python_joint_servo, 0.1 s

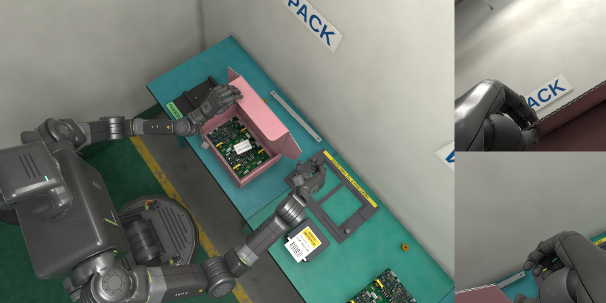R joints 49 20 -22 72 46 -49 56, 704 -156 234, 34 78 -52, 92 -40 0, 32, tips 15 23 124, 21 70 126, 4 70 125, -12 71 122, -28 73 109. L joints 24 23 -33 101 -81 -35 99, 603 158 283, 99 1 -17, -17 0 -99, 0, tips 15 -42 124, 21 -55 125, 4 -55 126, -13 -55 123, -27 -57 109. Torso joints 334. Base. Camera 289 -314 1244, 18 30 -94, 88 -47 1
right.servo_j([0.863, 0.357, -0.381, 1.252, 0.799, -0.849, 0.979])
right.gripper.move(0.032)
right.move_thumb(0.015, 0.023, 0.124)
right.move_index(0.021, 0.070, 0.126)
right.move_middle(0.004, 0.070, 0.125)
right.move_ring(-0.012, 0.071, 0.122)
right.move_little(-0.028, 0.073, 0.109)
left.servo_j([0.422, 0.393, -0.578, 1.761, -1.416, -0.618, 1.725])
left.gripper.move(0.000)
left.move_thumb(0.015, -0.042, 0.124)
left.move_index(0.021, -0.055, 0.125)
left.move_middle(0.004, -0.055, 0.126)
left.move_ring(-0.013, -0.055, 0.123)
left.move_little(-0.027, -0.057, 0.109)
torso.move(0.334)
base.move(0.000, 0.000, 0.000)

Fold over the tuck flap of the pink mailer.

right.servo_j([0.864, 0.356, -0.381, 1.249, 0.799, -0.849, 0.978])
right.move_middle(0.004, 0.071, 0.125)
right.move_ring(-0.012, 0.072, 0.122)
left.servo_j([0.455, 0.395, -0.670, 1.570, -1.806, -0.759, 2.143])
left.move_thumb(0.017, -0.056, 0.119)
left.move_index(0.021, -0.048, 0.122)
left.move_middle(0.005, -0.048, 0.122)
left.move_ring(-0.012, -0.049, 0.120)
left.move_little(-0.028, -0.058, 0.109)
